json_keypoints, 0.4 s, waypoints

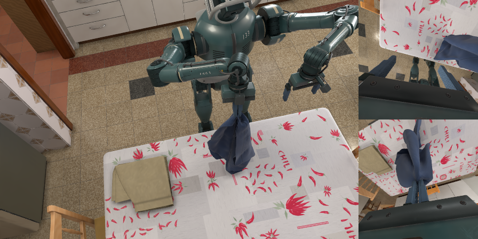R 488 -104 519, 26 -5 -96, 18 98 0, 4. L 441 176 460, 0 0 -100, 0 -100 0, 110. Base. Camera 997 -340 1404, -52 2 -85, 22 97 -11
{"right": {"points": [456.5, -98.0, 634.4, 486.1, -115.7, 518.8, 490.5, -91.7, 518.9]}, "left": {"points": [441.4, 175.7, 580.2, 441.4, 110.7, 460.2, 441.4, 240.7, 460.2]}, "base": [0.0, 0.0, 0.000]}

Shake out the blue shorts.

{"right": {"points": [456.2, -98.0, 635.4, 486.2, -113.5, 519.8, 489.8, -93.8, 519.8]}, "left": {"points": [441.3, 175.8, 580.2, 441.3, 110.8, 460.2, 441.2, 240.8, 460.2]}}
